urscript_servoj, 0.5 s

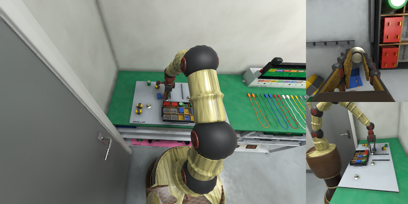R joints 3 22 36 85 0 38 99, 615 -32 901, 0 -1 -100, -98 21 0, 24. Torso joints 258. Base. Camera 48 180 1736, 53 -9 -84, -16 -99 0
servoj([0.0550, 0.3754, 0.6289, 1.4757, -0.0067, 0.6557, 1.7359])
rq_move(208)
set_torso([0.258])
set_base([0.000, 0.000, 0.0000])

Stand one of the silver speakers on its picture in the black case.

servoj([0.0536, 0.3086, 0.5965, 1.5011, -0.0073, 0.7282, 1.7371])
rq_move(219)
